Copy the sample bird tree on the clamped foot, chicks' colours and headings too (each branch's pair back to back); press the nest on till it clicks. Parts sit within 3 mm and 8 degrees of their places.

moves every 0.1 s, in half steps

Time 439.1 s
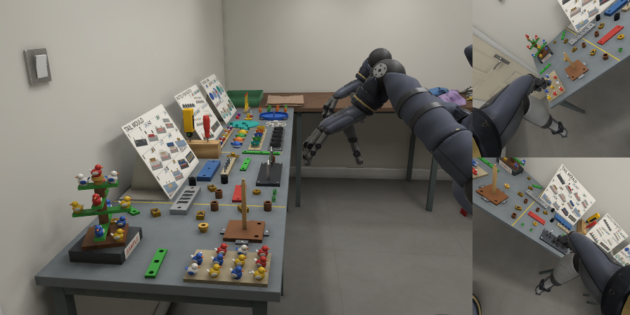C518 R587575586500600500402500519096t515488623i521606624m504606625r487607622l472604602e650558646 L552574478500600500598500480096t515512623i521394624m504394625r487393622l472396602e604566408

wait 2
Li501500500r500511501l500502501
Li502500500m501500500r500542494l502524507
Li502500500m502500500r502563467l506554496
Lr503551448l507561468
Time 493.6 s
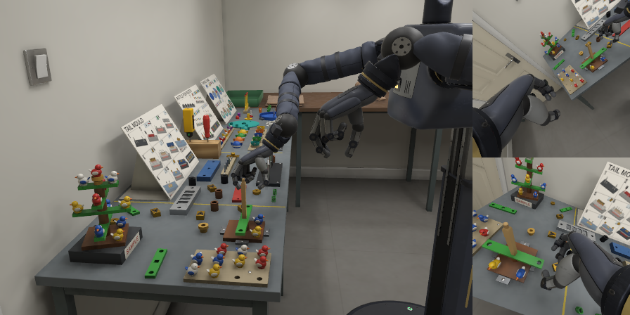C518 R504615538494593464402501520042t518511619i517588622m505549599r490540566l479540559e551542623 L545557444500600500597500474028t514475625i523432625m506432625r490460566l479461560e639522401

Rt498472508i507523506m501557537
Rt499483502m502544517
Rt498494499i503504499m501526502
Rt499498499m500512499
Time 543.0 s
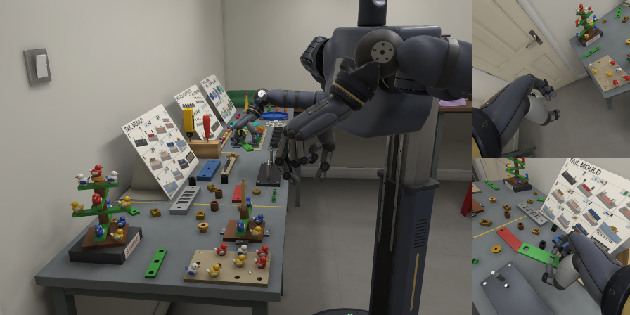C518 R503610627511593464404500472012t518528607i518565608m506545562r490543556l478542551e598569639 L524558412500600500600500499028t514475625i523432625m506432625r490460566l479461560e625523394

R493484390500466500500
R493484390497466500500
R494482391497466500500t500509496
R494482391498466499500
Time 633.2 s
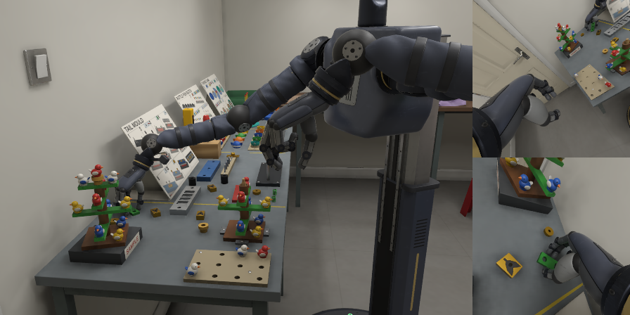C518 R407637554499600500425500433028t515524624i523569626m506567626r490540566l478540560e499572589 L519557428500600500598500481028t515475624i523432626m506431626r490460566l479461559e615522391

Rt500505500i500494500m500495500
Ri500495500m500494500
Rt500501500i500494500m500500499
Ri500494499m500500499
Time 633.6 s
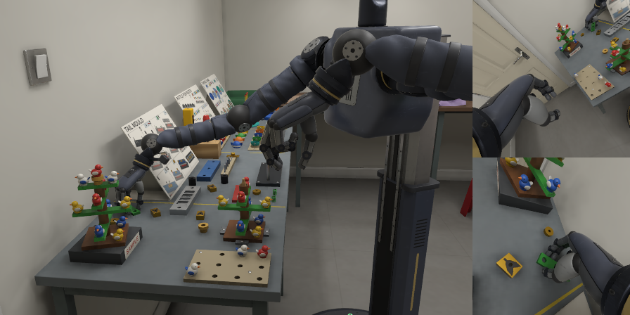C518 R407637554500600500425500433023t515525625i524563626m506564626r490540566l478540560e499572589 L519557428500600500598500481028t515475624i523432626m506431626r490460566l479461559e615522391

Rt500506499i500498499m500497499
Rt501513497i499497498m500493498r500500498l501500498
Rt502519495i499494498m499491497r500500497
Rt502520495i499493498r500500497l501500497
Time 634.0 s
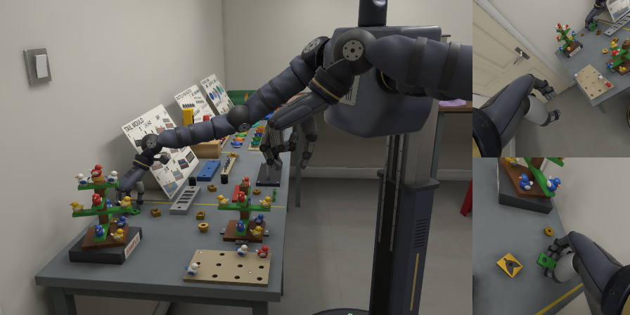C518 R407637554500600500425500433021t515526624i524563625m506562625r490540564l479540558e499572589 L519557428500600500598500481028t515475624i523432626m506431626r490460566l479461559e615522391

Rt502518495r500500497
Ri499492498r500500497l500500498
Rm500491497r500500497l500500498
Rr500500497l500500498
hold
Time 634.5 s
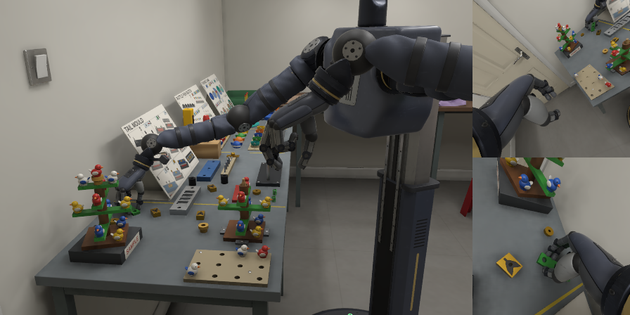C518 R407637554500600500425500433021t515526624i524563626m506562626r490540560l479540555e499572589 L519557428500600500598500481028t515475624i523432626m506431626r490460566l479461559e615522391

R502502501t501518495r500501497l500501498
R502492501
R502474501500498500500
R504448498500494500500r499501498l500501498
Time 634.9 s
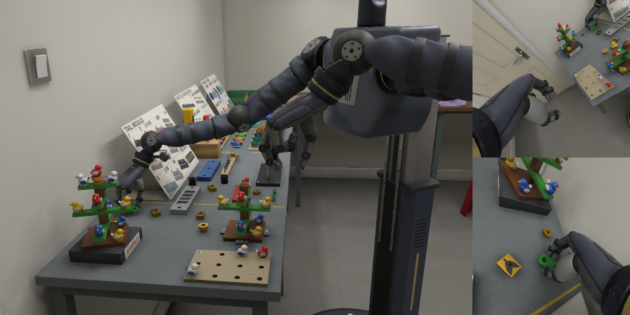C518 R407633554500600500426500433021t515527624i524563626m506563626r490541558l479541553e499573590 L519558428500600500598500481028t515475624i523432626m506431626r490460566l479461559e615522391

R509426495500490500500
R526416491500488500500
R544416482498486499500m500491496r500502499
R564430473500484497500
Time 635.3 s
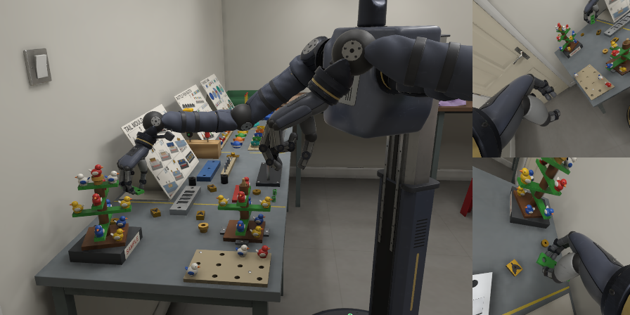C518 R413618551499600500432500427021t515527624i524563626m506563626r490542556l478542551e502573598 L519557428500600500598500481028t515475624i523432626m506431626r490460566l479461559e615522391

R581444466501482498500
R589460462501482498500
R593468460498482499500
R594472459498480499500
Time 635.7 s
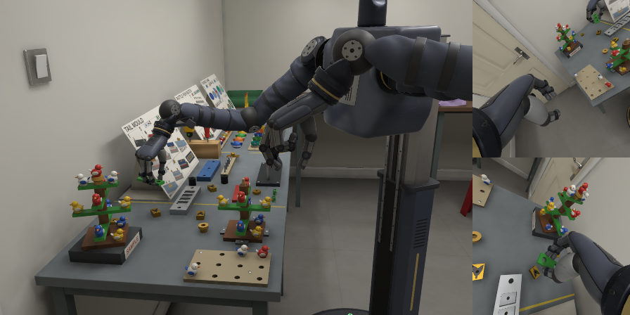C518 R433607543499600500443500418021t515527624i524563626m507562626r490543556l478542551e508578605 L519557428500600500598500481028t515475624i523432626m506431626r490460566l479461559e615522391

R594474459500480497500
R594474459500480497500
R594474459500480497500
R594474459500480497500
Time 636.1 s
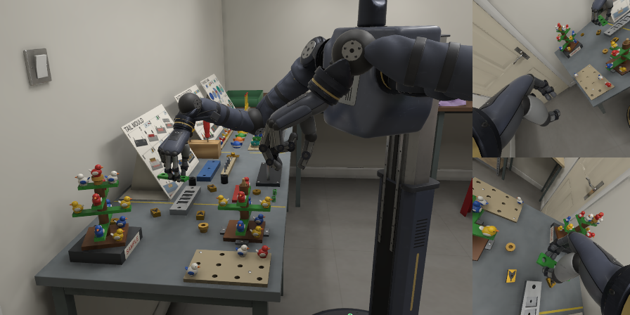C518 R451602535499600501454500411021t515527624i524563626m507562626r490543556l478542551e513581609 L519558428500600500598500481028t515475624i523432626m506431626r490460566l479461559e615522391

R594474459498482499500
R594474459498482499500
R593472460500480497500
R593472460500480497500
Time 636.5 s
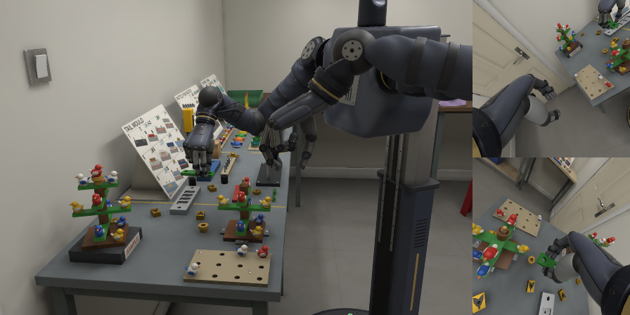C518 R474596526500600500469500405021t515527624i524563626m507562626r490543556l478542551e516582610 L519557428500600500598500481028t515475624i523432626m506431626r490460566l479461559e615522391

R594474459501482498500
R594476459500484500500
R593476458498484499500
R590482461500486497500
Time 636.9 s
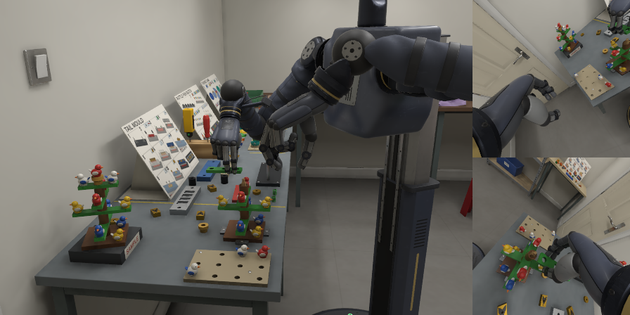C518 R494591517500600500480500402021t515527624i524563626m507562626r490543556l478542551e516585605 L519557428500600500598500481028t515475624i523432626m506431626r490460566l479461559e615522391

R582490464501488498500e507518464
R557504475500490500500
R532516487
R513514497
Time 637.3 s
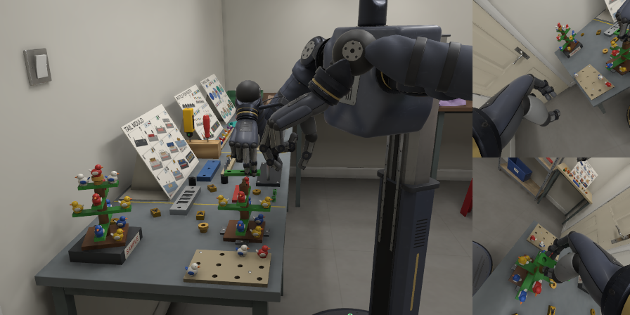C518 R505592512500600500486500401021t515527624i524563626m507562626r490543556l478542551e518588600 L519558428500600500598500481028t515475624i523432626m506431626r490460566l479461559e615522391

R504506501
Rt502517496m499490496
hold
L500500500
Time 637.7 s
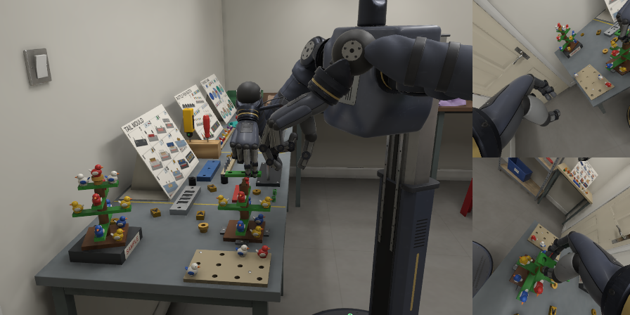C518 R505592512500600500486500401021t516526625i524563626m507562626r490543556l478542551e519588601 L519558428500600500598500481028t515475624i523432626m506431626r490460566l479461559e615522391

R500502500499502502500
R499506502496502505500
R499514502496502505500
R500522500
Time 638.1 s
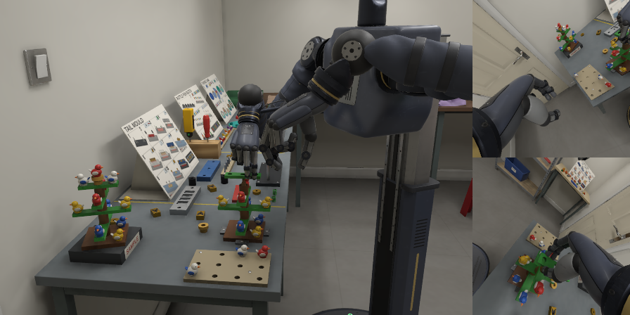C518 R505594512498600498484498401021t516526625i524563626m507562626r490543556l478542551e520589602 L519558428500600500598500481028t515475624i523432626m506431626r490460566l479461559e615522391

R501524498
R500520500
R500516500
R499514502
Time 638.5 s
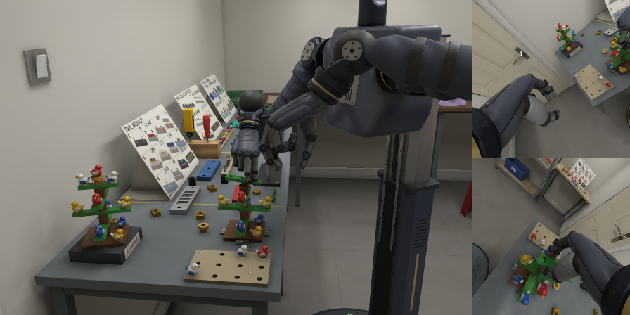C518 R505598512497600498485498401021t516526625i524562626m507562625r490543556l478542551e523590604 L519557428500600500598500481028t515475624i523432626m506431626r490460566l479461559e615522391

R499512502
hold
Rt499517495i499496498m499490495
hold
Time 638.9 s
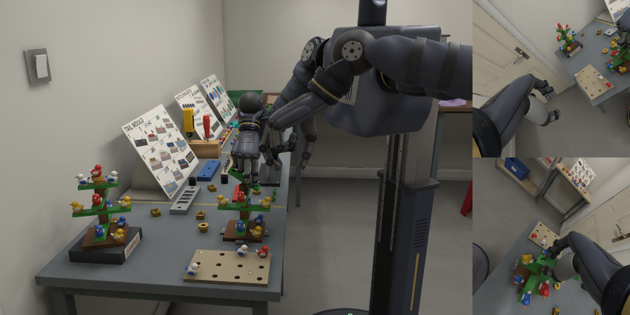C518 R505599512498600498485498401018t517528625i523559624m506563625r490543556l478542551e524590604 L519558428500600500598500481028t515475624i523432626m506431626r490460566l479461559e615522391

Ri500498499m499488494
hold
R499500502500500497500
R498498499498498493500t498514496
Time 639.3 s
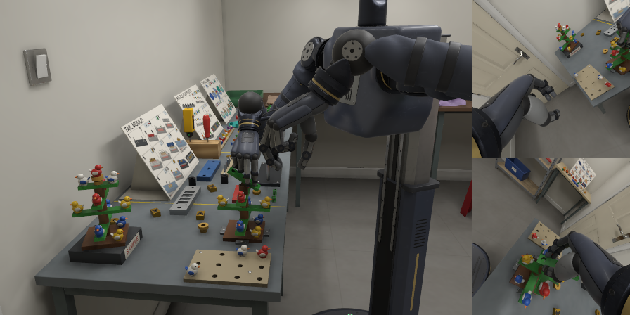C518 R505599512499600498485498401018t517529624i524559624m506563625r490543556l478542551e523590604 L519558428500600500598500481028t515475624i523432626m506431626r490460566l479461559e615522391

R498498499496498489500
R497496500493498486500
R496496502491498482500
R494496501491496480500t497515496i499498500m500488495
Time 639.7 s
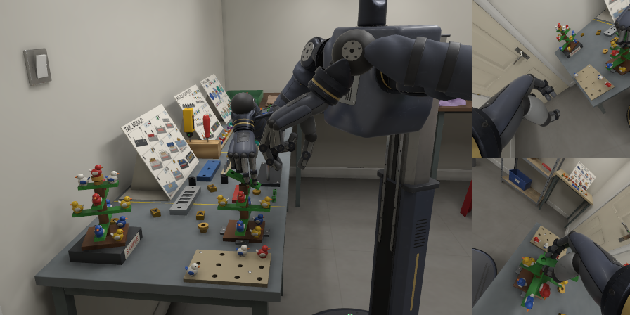C518 R505598512510599493486495401018t517528624i524559624m506563625r490543556l478542551e523590605 L519558428500600500598500481028t515475624i523432626m506431626r490460566l479461559e615522391

R494494501492496478500
R496494502491496477500
R496496502491496477500
R495498503491496477500
